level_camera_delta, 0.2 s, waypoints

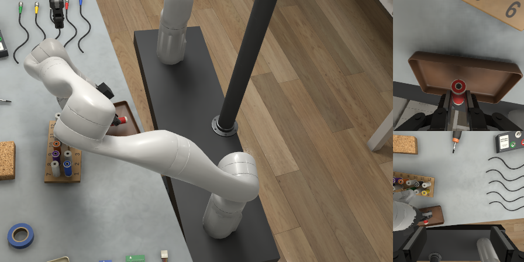R -233 912 978, 0 100 0, -24 0 97, 85. L -79 1174 848, 50 86 12, -45 13 88, 19. Camera 1240, 12 81 57, 99 -14 0

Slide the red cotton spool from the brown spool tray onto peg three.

R500500500 L496484495496505518481
